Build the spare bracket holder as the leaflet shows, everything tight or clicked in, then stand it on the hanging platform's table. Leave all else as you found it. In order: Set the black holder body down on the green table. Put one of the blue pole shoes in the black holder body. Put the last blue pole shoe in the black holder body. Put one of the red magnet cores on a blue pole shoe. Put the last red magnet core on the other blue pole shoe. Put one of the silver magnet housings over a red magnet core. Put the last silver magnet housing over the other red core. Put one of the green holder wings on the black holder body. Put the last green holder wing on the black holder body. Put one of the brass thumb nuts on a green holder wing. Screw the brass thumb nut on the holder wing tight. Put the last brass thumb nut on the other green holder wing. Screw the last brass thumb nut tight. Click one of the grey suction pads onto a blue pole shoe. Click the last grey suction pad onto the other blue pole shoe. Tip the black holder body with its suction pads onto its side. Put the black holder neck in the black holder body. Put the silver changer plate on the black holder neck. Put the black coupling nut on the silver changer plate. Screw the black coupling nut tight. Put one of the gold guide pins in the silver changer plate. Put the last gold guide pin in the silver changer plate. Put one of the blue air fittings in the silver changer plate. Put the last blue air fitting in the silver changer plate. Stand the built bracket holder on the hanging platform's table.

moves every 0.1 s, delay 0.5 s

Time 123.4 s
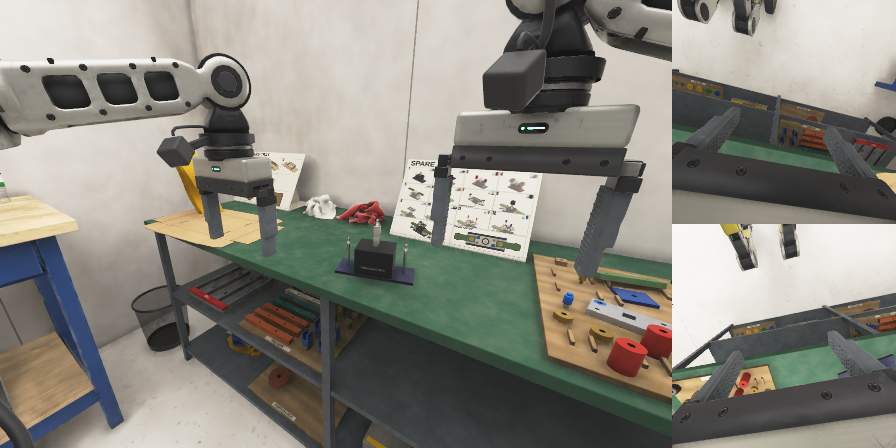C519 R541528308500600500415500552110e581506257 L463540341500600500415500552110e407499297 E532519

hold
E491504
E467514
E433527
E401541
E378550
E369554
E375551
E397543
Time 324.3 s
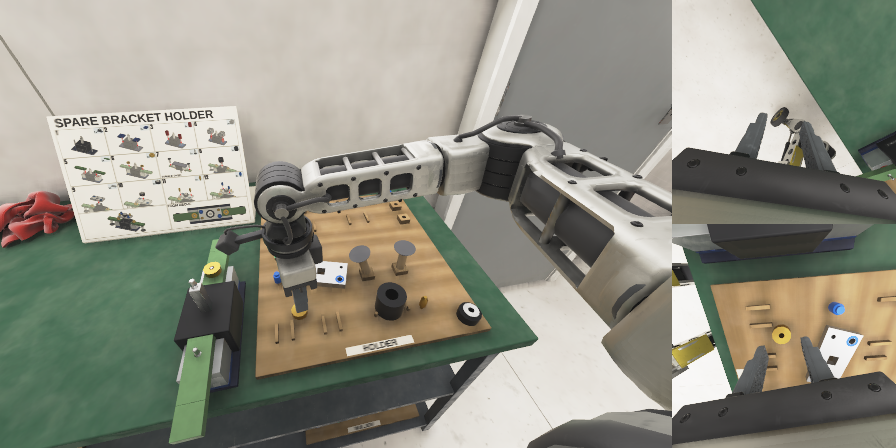C540 R482600316500600500456500590044e554537324 L375573248500600500561500579043e380541179 E480540

R501507500
R501513500
R501517501
R501518501
R501516500
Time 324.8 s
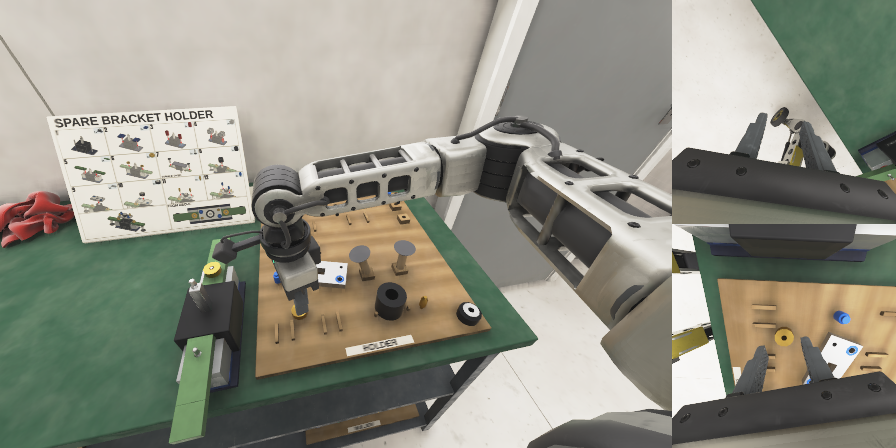C540 R482600316500600500454500589044e553537324 L375573248500600500561500579043e380541179 E480540

R500512500
R500507499
R500502500
hold
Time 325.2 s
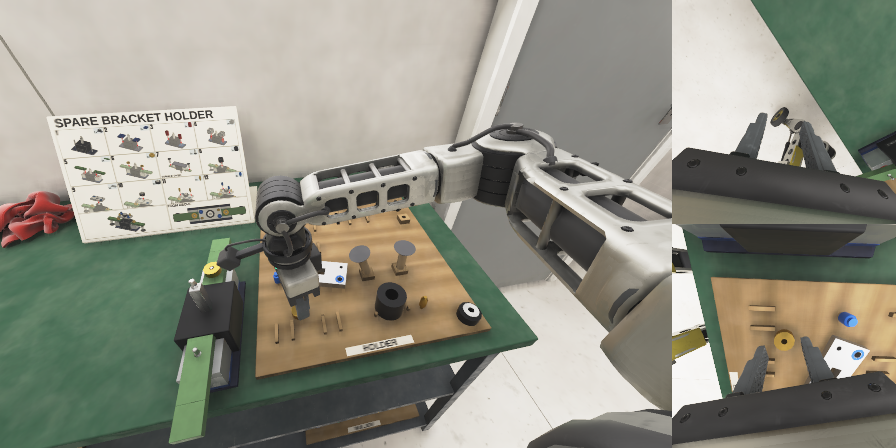C540 R483606316500600500455500589044e553541324 L375573248500600500561500579043e380541179 E480540

hold
R500499500500500500460
R500500500500500500460
R500500500500500500468
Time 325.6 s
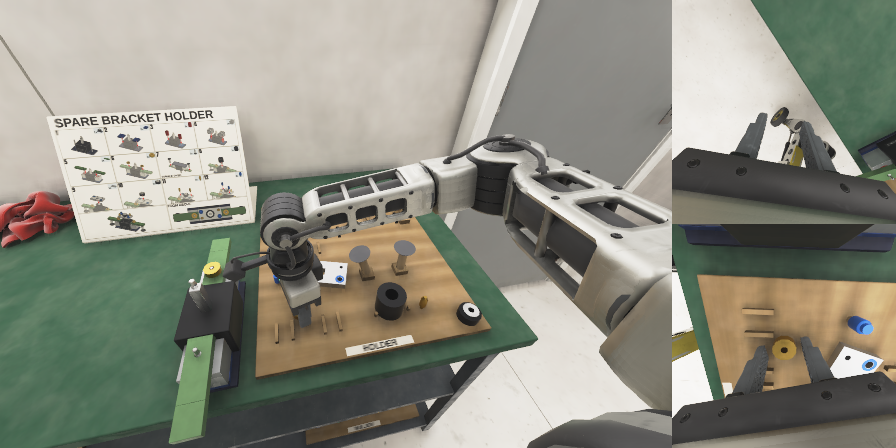C540 R483610316500600500454500589044e553543324 L375573248500600500561500579043e380541179 E480540

hold
R500494500
R499483500
R495477497500492500500
R489478492500477500500
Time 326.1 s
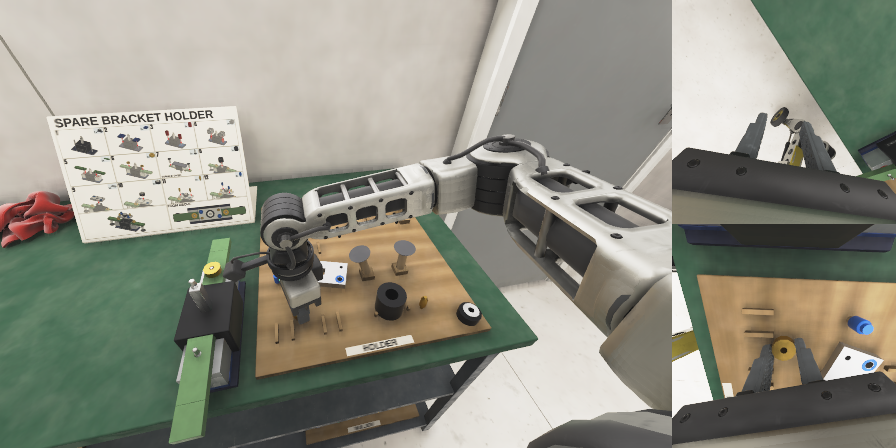C540 R483610316500600500454500589029e553542324 L375573248500600500561500579043e380541179 E480540

R483481488500465500500e483487501
R481485486500459500500e479489500
R480488486500457500500e478492499
R479488486500456500500e477494498
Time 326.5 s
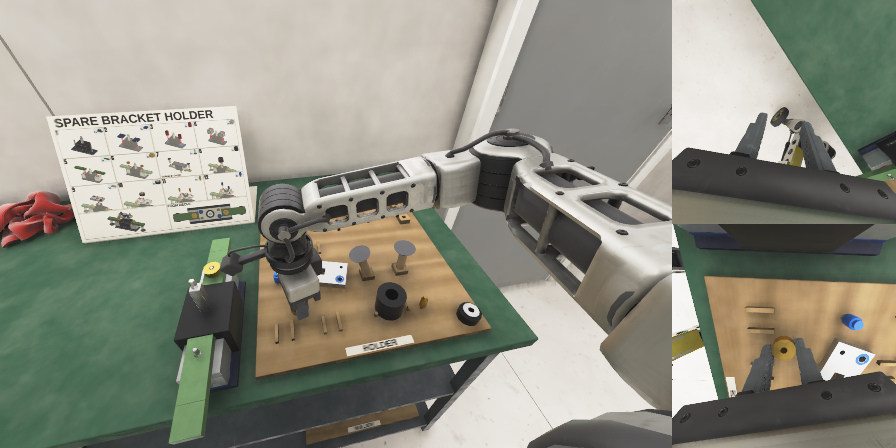C540 R481603315500600500446500584029e553540324 L375573248500600500561500579043e380541179 E480540

R479488485499456500500e476494497
R479488485499456500500
R479487486500456501500
R480488486500456501500
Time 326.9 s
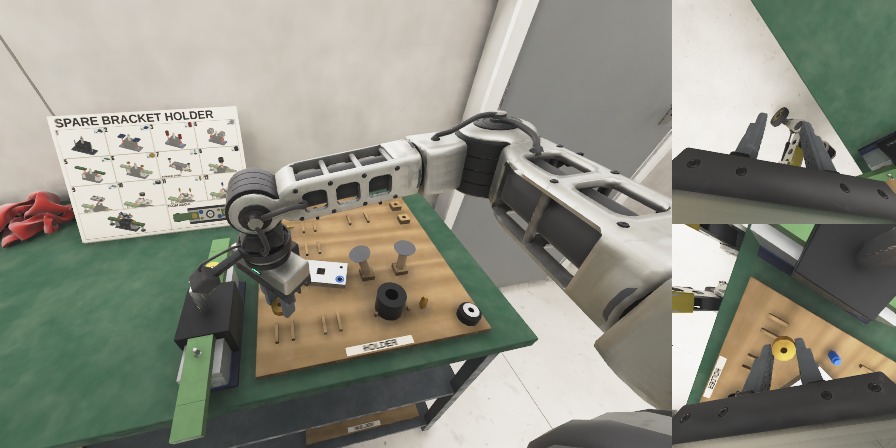C540 R473596309500600500407500536029e544535324 L375573247500600500561500579043e380541179 E480540

R480488485500456500500
R479488485500456500500
R479488485500456500500
R480488485500456500500
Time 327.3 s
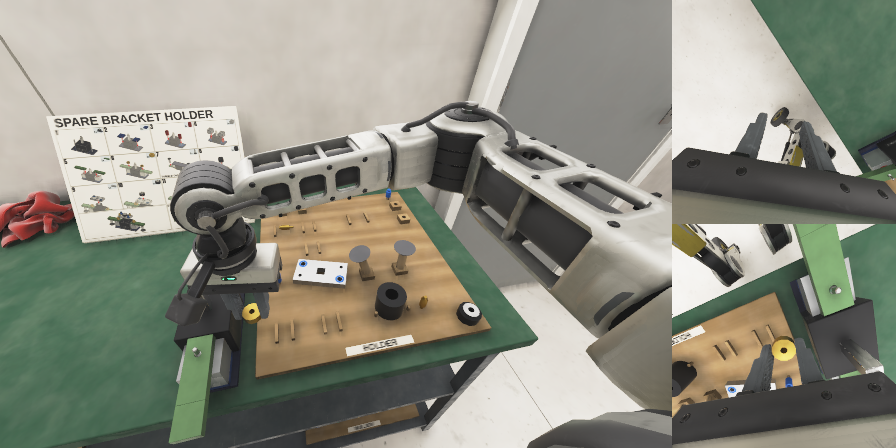C540 R464591302500600500405500470029e534532322 L375573248500600500561500579043e380541179 E480540

R480490486500457501500
R482493488500460501500
R487500491500470500500
R493511495501486500500
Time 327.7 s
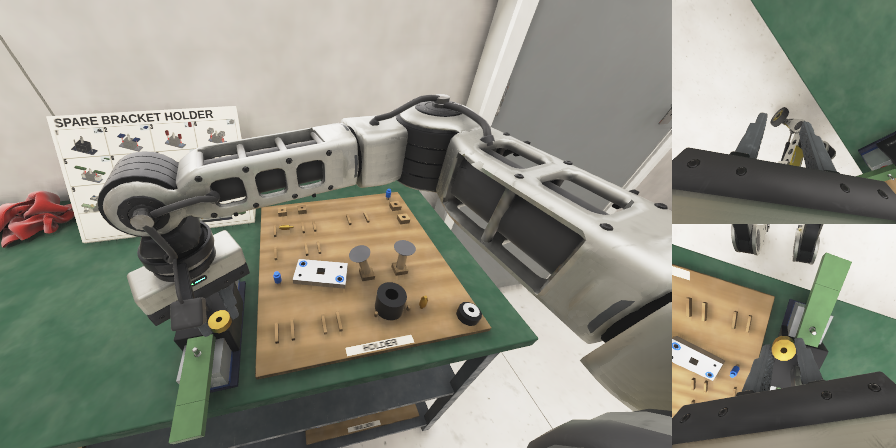C540 R456586296500600500438500422029e524530319 L375573248500600500561500579043e380541179 E480540

R498514498
R500508500
hold
hold
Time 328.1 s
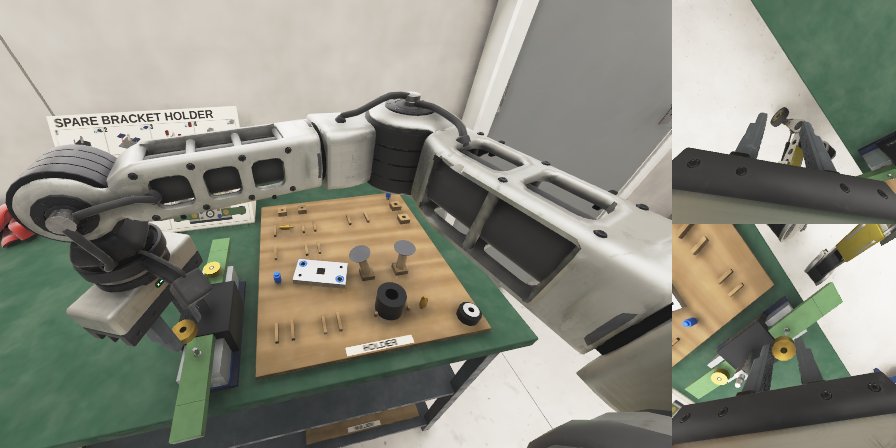C540 R448584291500600500493500400029e516529315 L375573248500600500561500579043e380541179 E480540

hold
R505504500
R509507499
R507505500499500500500
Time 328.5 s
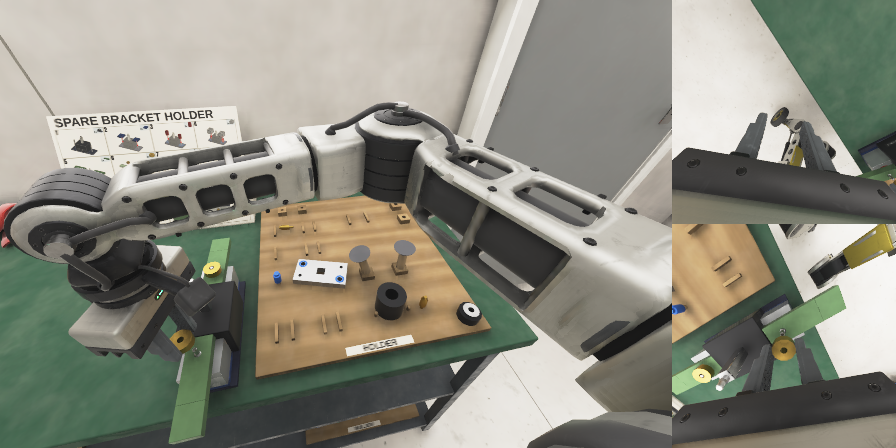C540 R447588290500600500493500400029e515531315 L375573248500600500561500579043e380541179 E480540

hold
hold
hold
R500501500
R500502499
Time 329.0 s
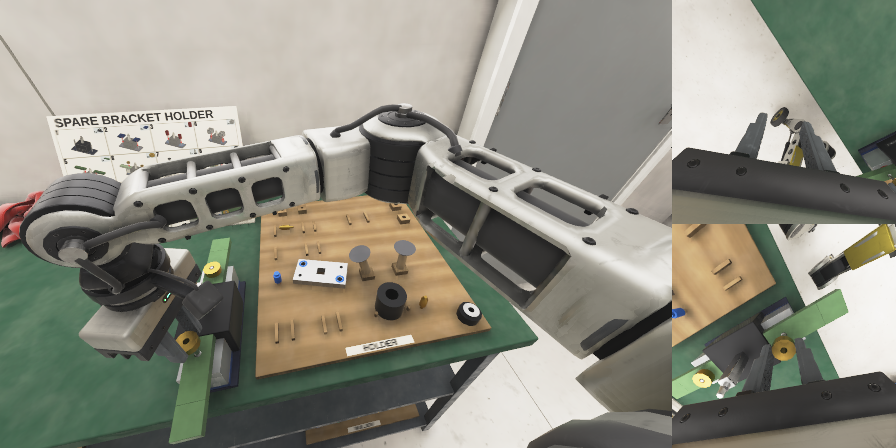C540 R450589290500600500493500400029e517532316 L375573248500600500561500579043e380541179 E480540

R500503499
R500503500
R500503500
R500504500
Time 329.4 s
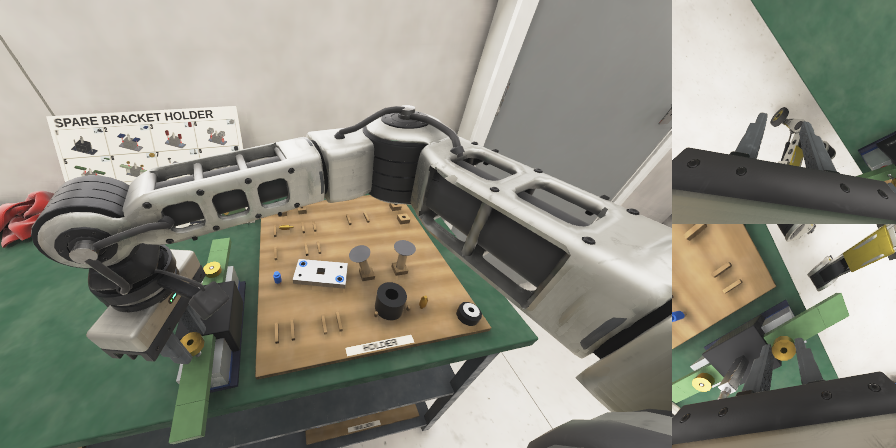C540 R450590290500600499493499400029e517532316 L375573248500600500561500579043e380541179 E480540

R500505500
R500505500
R500503500
R500501500
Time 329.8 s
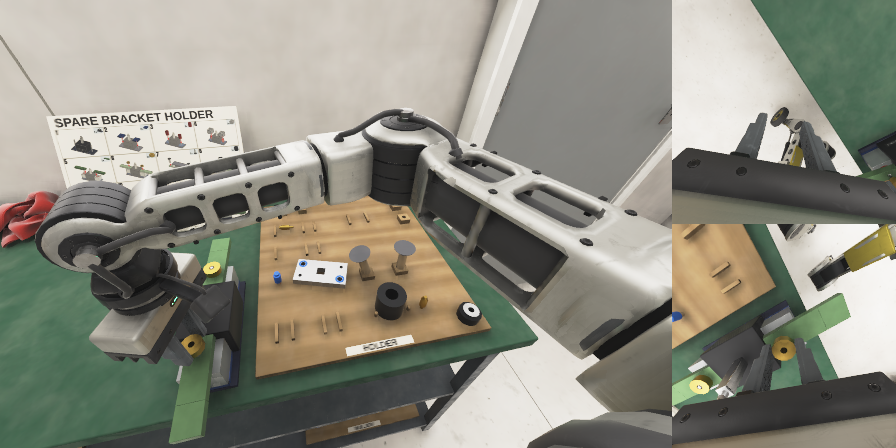C540 R450591290500600499493499400029e517533316 L375573248500600500561500579043e380541179 E480540

hold
hold
hold
hold
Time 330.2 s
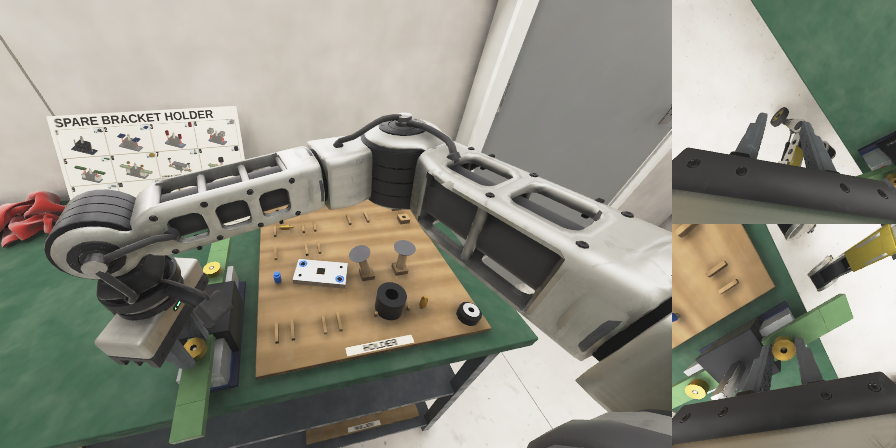C540 R450593290500600499493499400029e517534316 L375573248500600500561500579043e380541179 E480540

hold
R500501500501522500500
R500501500501544499500
R500501500500551499500
R500501500500552500500
R500501500500552500500
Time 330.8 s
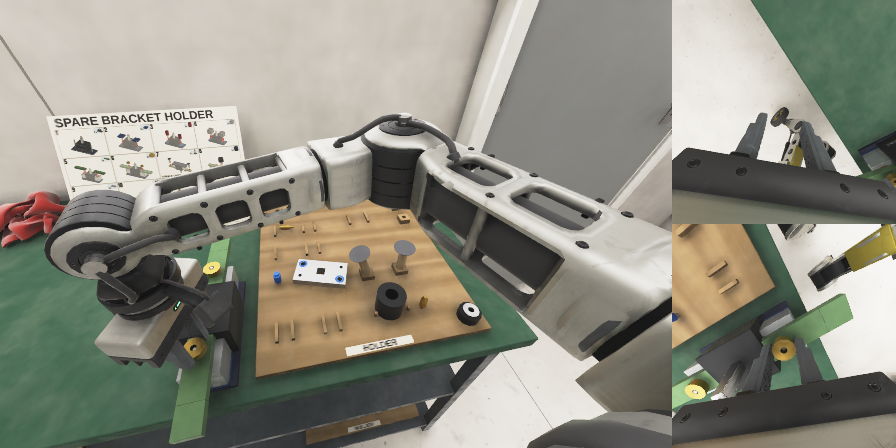C540 R450593290500600499489499401029e517534316 L375573248500600500561500579043e380541179 E480540

R500501500500552500500
R499501500500552500500
R499501499500552500500
R499501499500552500500
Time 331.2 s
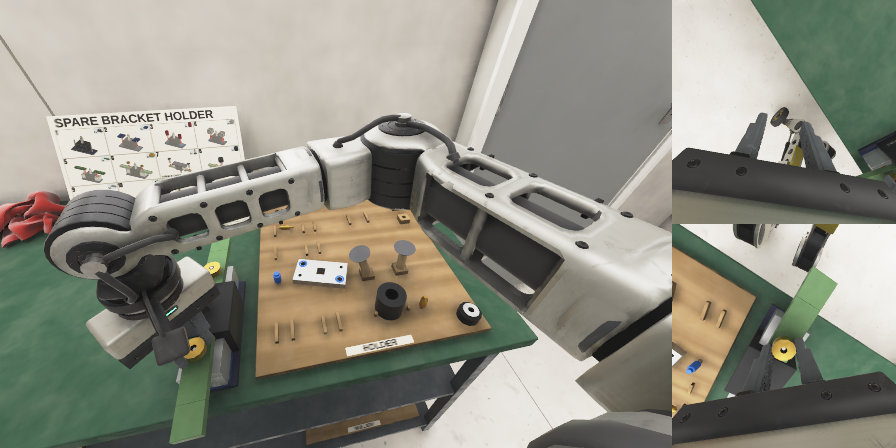C540 R450593290500600499422500437029e517534316 L375573248500600500561500579043e380541179 E480540

R499501499500551500500
R499501499500551500500
R499501500500552500500
R499501500499552500500
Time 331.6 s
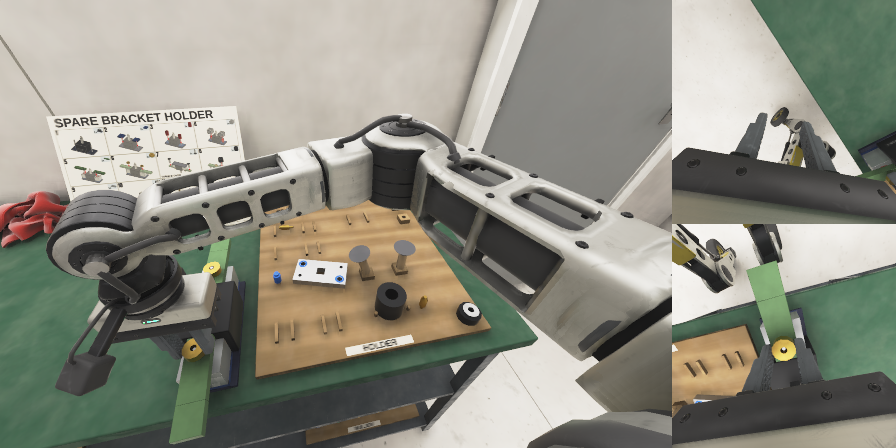C540 R450593290500600500401500511029e517534316 L375573248500600500561500579043e380541179 E480540

R498501500499552500500
R498501500500552500500
R498501500500552500500
R498501500500552500500
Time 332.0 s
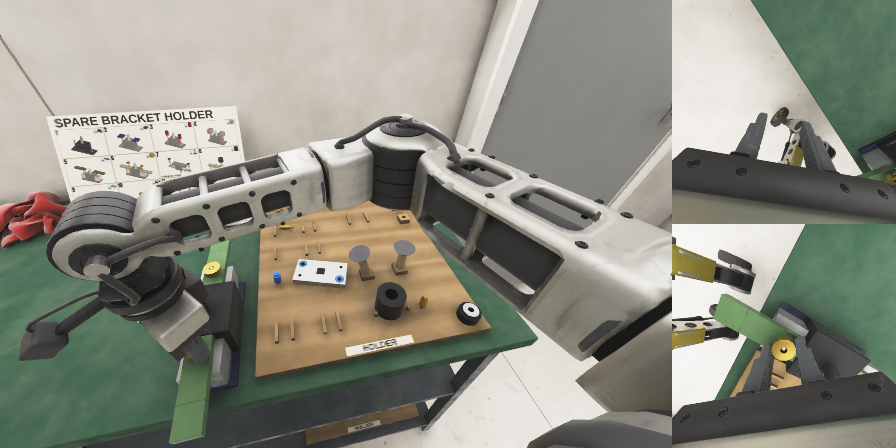C540 R450593290500600500430500572029e517534316 L375573248500600500561500579043e380541179 E480540

R498501500500552500500
R498501501500552501500
R498501501500552501500
R498501501500552500500
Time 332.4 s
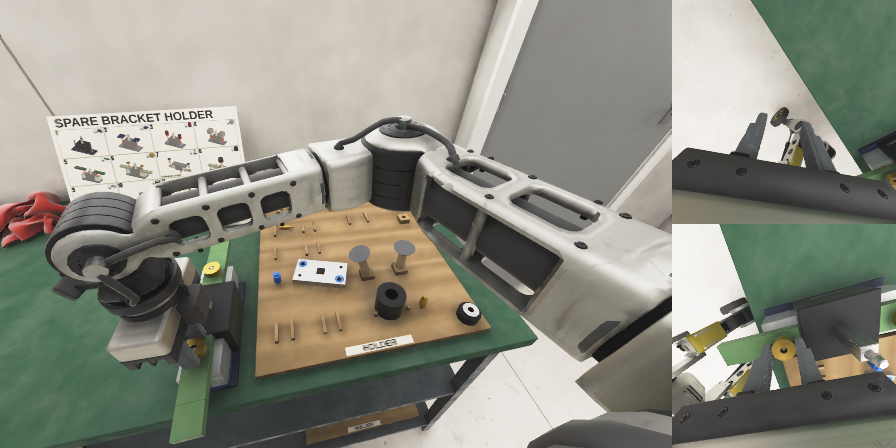C540 R450593290500600500512500599029e517535316 L375573248500600500561500579043e380541179 E480540

R498501501500552500500
R499501501500552501500
R499501501500552500500
R499501501500552500500
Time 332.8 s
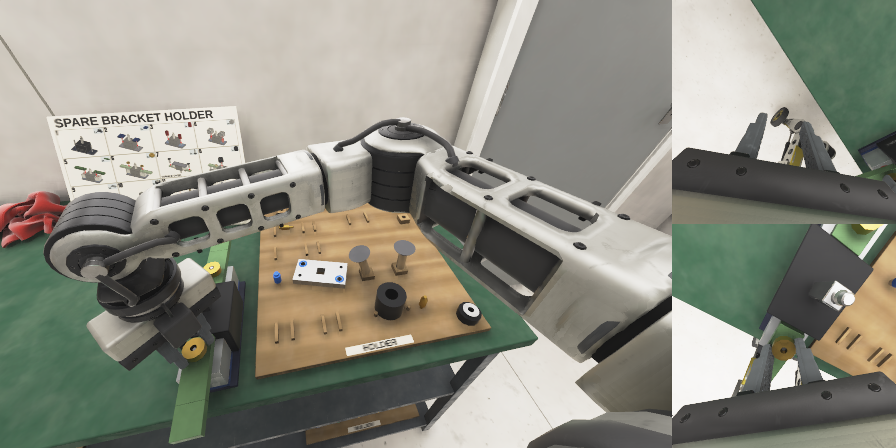C540 R450593290500600500579500561029e517535316 L375573248500600500561500579043e380541179 E480540

R499501501501552500500
R499501501501552500500
R499501501500548500500
R500501501500530500500
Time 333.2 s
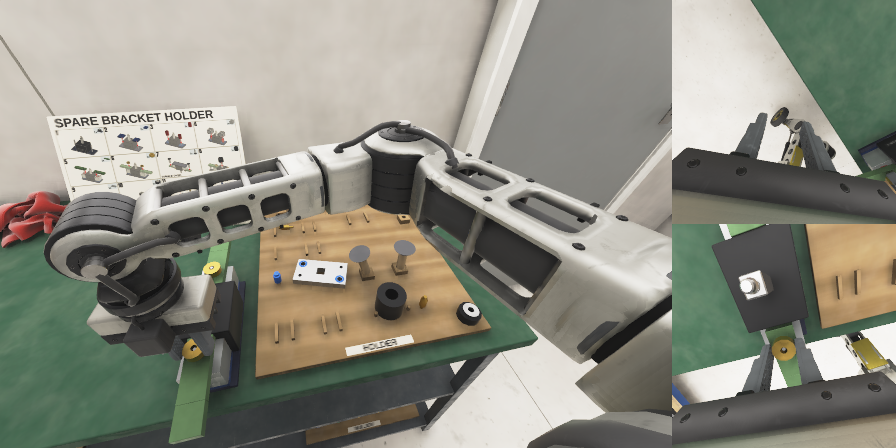C540 R450593290500600500599500487029e517536316 L375573248500600500561500579043e380541179 E480540

hold
hold
hold
hold
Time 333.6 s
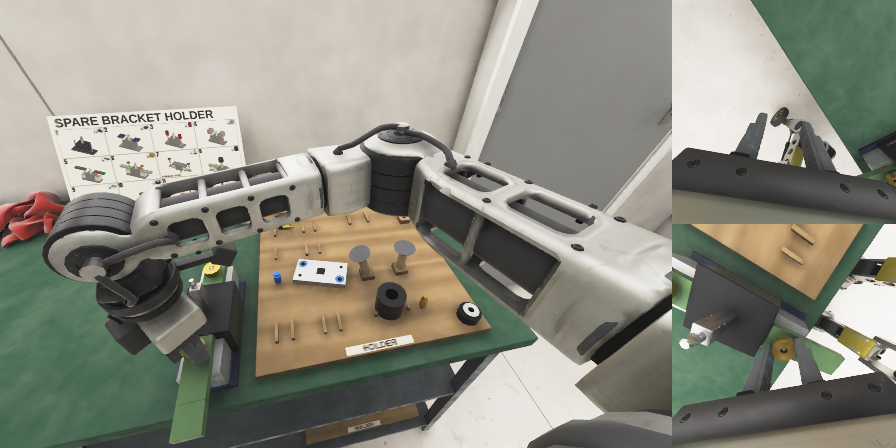C540 R450593290500600500570500428029e517537316 L375573248500600500561500579043e380541179 E480540

hold
hold
R500501501500500500515
R500501501500500500510
